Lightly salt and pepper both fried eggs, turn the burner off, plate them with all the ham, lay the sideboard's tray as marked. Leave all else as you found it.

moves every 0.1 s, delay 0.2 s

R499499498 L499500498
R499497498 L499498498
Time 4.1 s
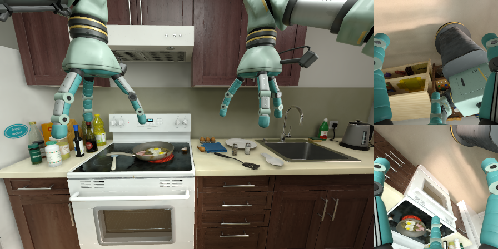C512 R541513338500600500406500467142t500418647i571541647m429541647e577489289 L455514323500600500594500533142t500582647i571459647m429459647e441492265 E481512

R499493498e498494502 L499494498e501496503
R499486498e498488502 L500487497e500488502
R499478498e499480503 L499479497e499480502
R499471498e496474502 L499472497e504477503
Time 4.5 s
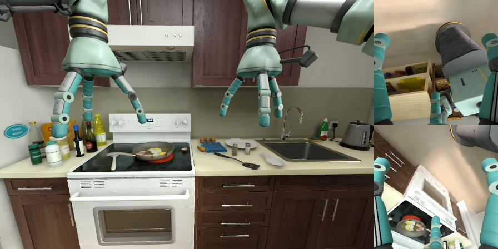C512 R541513338500600500406500467142t500418647i571541647m429541647e576489289 L455514324500600500594500533142t500582647i571459647m429459647e441492265 E481512

R500465498e491470500 L499466498e513475505
R500467498e493470500 L500467498e510475505
R500468498e494471501 L500468498e509474504
R499471498e497473503 L500471498e502474503
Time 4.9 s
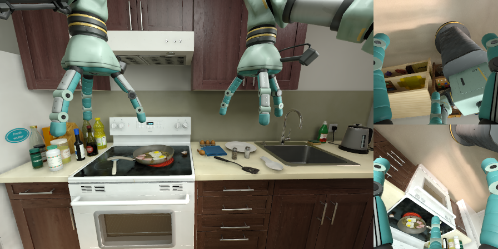C512 R541511338500600500406500467142t500418647i571541647m429541647e576490288 L455513323500600500594500533142t500582647i571459647m429459647e442493265 E481512

R499470499e497473503 L499472498e501474503
R498471498e498473503 L499472498e500474503
R499471498e498473503 L498472498e499474503
R499472498e499473503 L499472498e498474503
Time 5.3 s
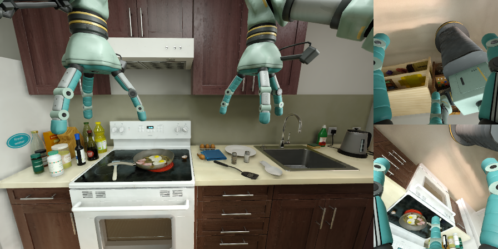C512 R541511338500600500406500467142t500418647i571541647m429541647e575489288 L455512323500600500594500533142t500582647i571459647m429459647e444493265 E481512

R500470498e499473503 L499471497e499474503
R499470498e498473503 L499471497e500474503
R499471498e498473503 L499472497e500474503
R499472498e498473503 L499473498e500475503
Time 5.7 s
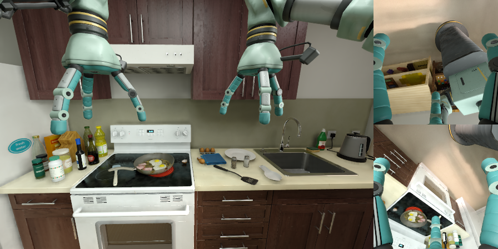C512 R541511338500600500406500467142t500418647i571541647m429541647e575489288 L455512323500600500594500533142t500582647i571459647m429459647e444493265 E481512

R499472498e498473503 L499473498e500475503
R499474498e501475504 L499475498e495474503
R499478498e505478506 L499479497e488475501
R499486498e505486506 L499487497e489483501
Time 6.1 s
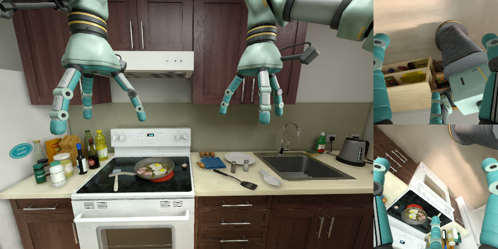C512 R541511338500600500406500467142t500418647i571541647m429541647e575489288 L455512323500600500594500533142t500582647i571459647m429459647e444493265 E481512

hold
hold
hold
hold
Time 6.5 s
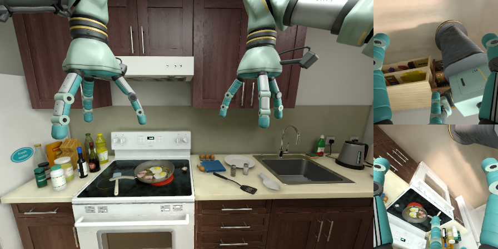C512 R541513338500600500406500467142t500418647i571541647m429541647e577489289 L455514324500600500594500533142t500582647i571459647m429459647e441492265 E481512

hold
hold
R494502501501496500500t500508500i493496500m507496500 L496504494t500492500i493504500m507504500
R488508505502492500500t500512500i490494500m510494500 L491509490t500488500i489506500m511506500
R476519514503483500500t500511500i490494500m510494500 L483520483t500489500i490506500m510506500
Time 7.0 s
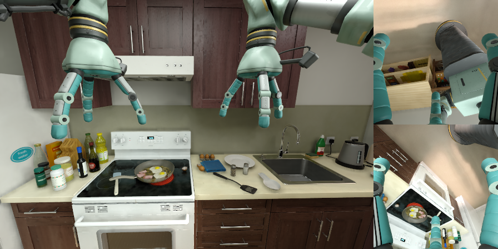C512 R541513338500600500406500467142t500418647i571541647m429541647e577489289 L455514323500600500594500533142t500582647i571459647m429459647e441492264 E481512

R464528521504475500500t500508499i491495499m509495499 L474530476t500491500i491505500m509505500
R451537527505467502500t500506500i491495500m509495500 L467540469t500494500i490506500m510506500
R441543529507463504500t500505500i491495500m509495500 L462546464t500495500i490506500m510506500
R434545527507461508500t500506500i490494500m510494500 L460549461t500495500i491505500m509505500
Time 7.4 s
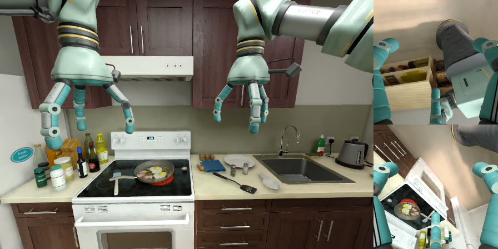C512 R534518343500600503412501452120t500431647i559534647m441534647e576492295 L451520320499600500594501533121t500569647i559466647m441466647e426492261 E481512

R431544523508462512500t500507500i490494500m510494500 L460550459t500493500i490506500m510506500
R429540517507464517500t500508500i491495500m509495500 L461551459t500492500i490506500m510506500
R426536511507466521500t500508500i496498500m504498500 L462551459t500492500i490506500m510506500
R424530504506468525500t500508500i497498500m503498500 L462551460t500492500i490506500m510506500
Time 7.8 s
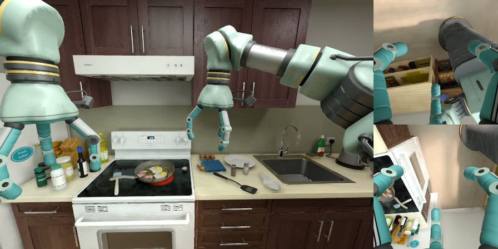C512 R514533352491599508440501420097t500439647i547527647m453527647e573502309 L438536308500600500594500533098t500561647i548473647m452473647e401499252 E481512

R422525498506470529500t500504500i499500500m501500500 L461551461t500491500i490506500m510506500
R422516493505474533500t500504500i488493498m512493498 L460551461t500492500i489506500m511506500
R425508490504477536500i499500500m501500500 L460551461500500500500t500489500i489506500m511506500
R431497487502481539500t500509499i492495499m508495499 L460551461t500488500i489506500m511506500
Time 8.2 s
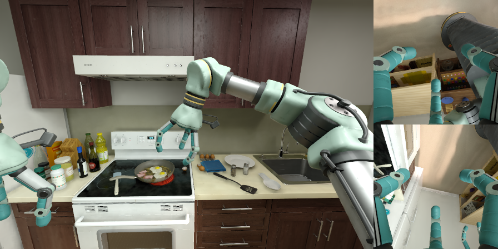C512 R488545355463593506475497403084t500448647i542525647m458524647e568516322 L425553295500600500594500533073t500551647i536480647m464480647e382511241 E481512

R438488486501484541500t500502500i505503501m495503501 L461551461t500488500i489507500m511507500
R448477488499488544500i504502500m496502500 L461551461t500487500i490506500m510506500
R458469492497492545500 L462551461t500487499i494503499m506503499
R472462498495497545500t500499500 L461550462t500487499i496502499m504502499
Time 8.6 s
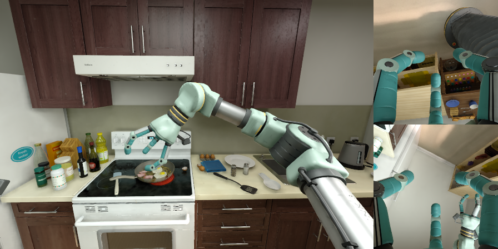C512 R463546351428570495502495400071t500454646i536521646m464521646e566533332 L412571282500600501594500533044t500537647i523487647m477487647e368525228 E481512

R485457505494501545500 L462550462t500496499i495503498m505503498
R499454513493505545500 L465546464t500491496i484509492m516509492
R511453521492508544500 L470541468t500496500i499500500m501500500
R524455530490511543500 L478530476t500498501m496498502
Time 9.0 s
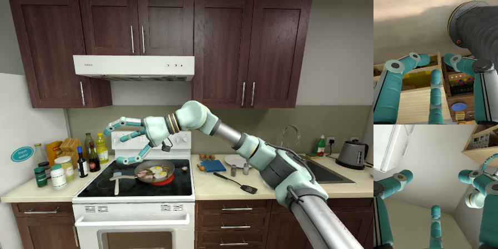C512 R451535349406532488511494401080t500452647i541524646m459524646e565553337 L400587271500600501594499533025t500523646i517490646m483490646e360542211 E481512

R535458538490514541500 L485520484t500500502i508496504
R547466544489517539500 L493510492t500497499i496503498m504503498
R556472549489519537500 L498503496t500487494i484510490m517510490
R563481550489521534500 Lt500498499i497502499m503502499
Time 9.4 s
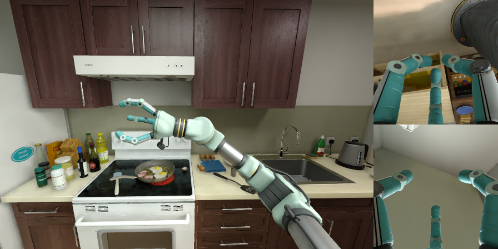C512 R455517359403477499504488401080t500452647i541524646m459524646e566571338 L389601261501600501594499533019t500520646i514492646m486492646e359555198 E481512

R568488550490521531500 Lt500503503i507496504m493496504
R570496548490522528500 Lt500506504
R572502545490522525500 Lt500503502
R573508542489522523500
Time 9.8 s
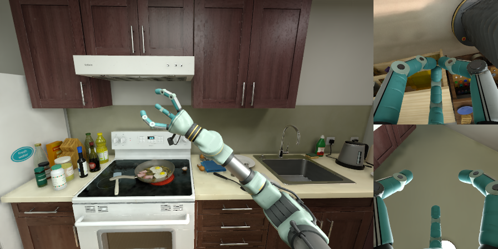C512 R471509374419446521491475403080t500452647i541524646m459524646e572583335 L388602260500600500594500533004t500513643i508497643m492497643e359556197 E481512

R574513540489522521500 Li501499500m499499500
R574519538488520520500e515523488
R573524538487519520500e511522489
R569531538483515520500
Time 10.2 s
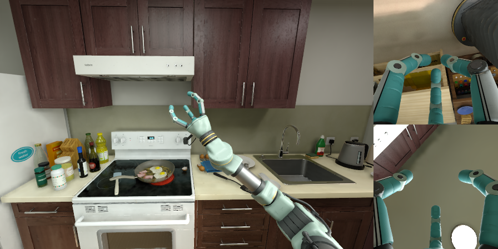C512 R499511393448429549476458413080t500452647i541524646m459524646e580589332 L388602260500600500594500533019t500518647i515492647m485492647e359556197 E481512

R564538538480510521500
R558546538476505522500
R554553537474502523500e508518489
R549559534473501523500e509515489
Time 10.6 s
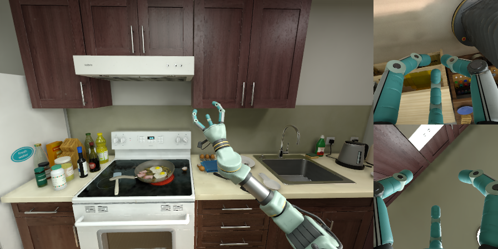C512 R523521407475432569473437427080t500452647i541524646m459524646e584597327 L388602260500600500594500533019t500518647i515491647m485491647e359556197 E481512

R546563531472501522500
R543567528472500521500
R540570525472500520500
R537574520472500519500e513509488
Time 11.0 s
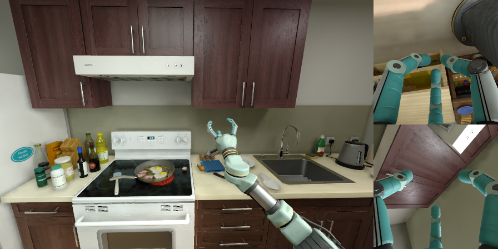C512 R540541420492452587491413451080t500452647i541524646m459524646e588602323 L388602260500600500594500533019t500518647i515491647m485491647e359556197 E481512

R535575516472500519500e514507488
R532577511472500518500e515505488
R530578506472500519500e515505488
R527580500472500518500e516504487
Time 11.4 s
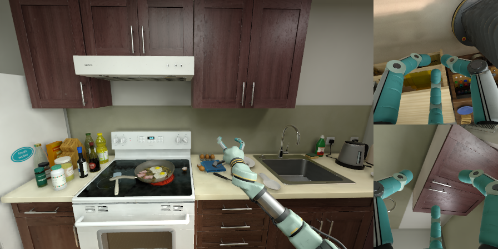C512 R551563427498477597510403477080t500452647i541524646m459524646e592606319 L388602260500600500594500533019t500518647i515491647m485491647e358556197 E481512

R524580496472499519500e516502488
R520574492474499517500e515501488
R517566490477499516500e513499491
R512550491482499512500
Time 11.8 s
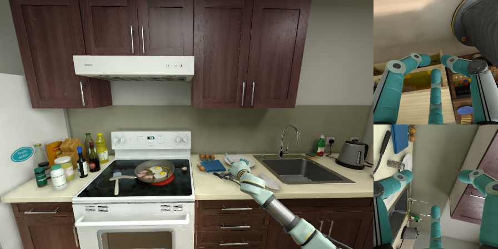C512 R562594430499513599533406513080t500452647i541524646m459524646e598608314 L388602260500600500594500533019t500518647i515491647m485491647e358556197 E481512

R508534493487499508500
R504517496
R501506497497500502500
R500500498
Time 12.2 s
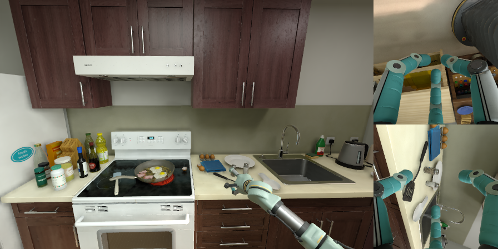C512 R566613427495534594546417532080t500452647i541524646m459524646e603607311 L388602260500600500594500533019t500518647i515491647m485491647e358556197 E481512

hold
hold
hold
hold
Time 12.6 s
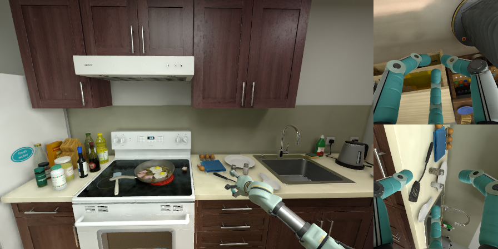C512 R567616426494538592548420536080t500452647i541524646m459524646e603607311 L388602260500600500594500533019t500518647i515491647m485491647e358556197 E481512

hold
R501497498 L500498498
hold
R501497498
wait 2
Rt500519500i488493501m486508500
Rt500516502i491495502
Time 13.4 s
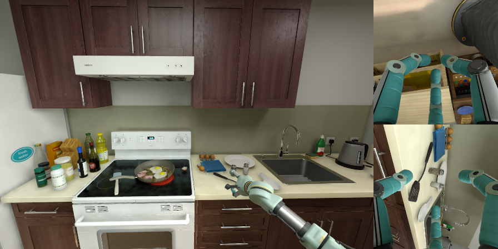C512 R567616426494538592548420536080t500452647i541524646m459524646e603607310 L388602260500600500594500533019t500518647i515491647m485491647e358556197 E481512

Rt500516502i491495502m487507500
Rt500517500i490494501m493504500
Rt500515498i488493500
Ri488493499
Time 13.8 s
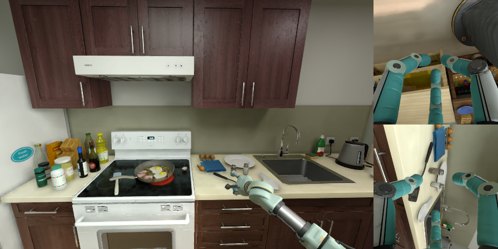C512 R567616426494538592548420536072t500470649i532519648m445532647e603607310 L388602260500600500594500533019t500518647i515491647m485491647e358556197 E481512

Ri488493498
hold
hold
hold
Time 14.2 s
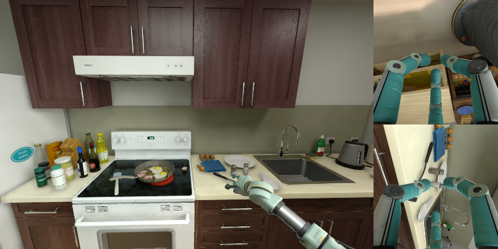C512 R567616426494538592548420536054t500483646i518510647m443533647e603607310 L388602260500600500594500533019t500518647i515491647m485491647e358556197 E481512

hold
B504498499
B511494497
L501499500 B520489496
B528485494
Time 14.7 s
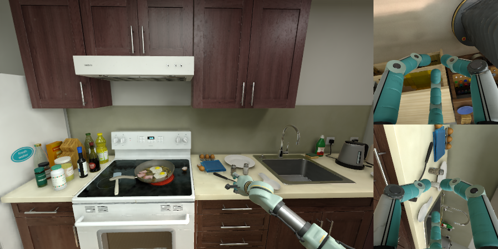C512 R567616426494538592548420536051t500483646i515509647m442533647e603607311 L388602260500600500594500533019t500518647i515491647m485491647e358556198 E481512

B535481492
B541477490
B547473489
B552471488
